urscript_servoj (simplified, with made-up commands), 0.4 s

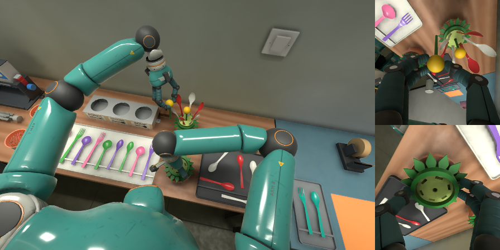R joints 99 36 -77 123 85 -93 58, 324 -24 941, 12 -10 -99, 64 77 0, 81, tips 0 -53 145, 12 47 146, -12 43 146. L joints 96 41 -50 73 -77 103 27, 512 59 1086, -15 -30 -94, 87 -50 2, 23, tips 0 19 146, 12 -22 147, -12 -19 146. Torso joints 470. Base. Camera 105 -93 1588, 54 10 -84, 25 -97 5
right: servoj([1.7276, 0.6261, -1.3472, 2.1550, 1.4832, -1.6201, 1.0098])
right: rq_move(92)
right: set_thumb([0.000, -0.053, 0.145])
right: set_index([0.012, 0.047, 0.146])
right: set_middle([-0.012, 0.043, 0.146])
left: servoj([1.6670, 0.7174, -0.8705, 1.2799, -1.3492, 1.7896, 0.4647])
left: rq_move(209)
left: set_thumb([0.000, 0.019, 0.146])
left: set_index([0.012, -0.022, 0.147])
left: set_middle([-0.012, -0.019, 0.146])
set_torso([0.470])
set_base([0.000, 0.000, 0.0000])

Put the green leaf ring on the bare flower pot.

right: servoj([1.6976, 0.6189, -1.3730, 2.1531, 1.4388, -1.5999, 1.0019])
right: rq_move(121)
right: set_thumb([0.000, -0.039, 0.145])
right: set_index([0.012, 0.035, 0.146])
right: set_middle([-0.012, 0.033, 0.146])
left: rq_move(239)
left: set_thumb([0.000, 0.008, 0.142])
left: set_index([0.012, -0.012, 0.144])
left: set_middle([-0.012, -0.012, 0.144])
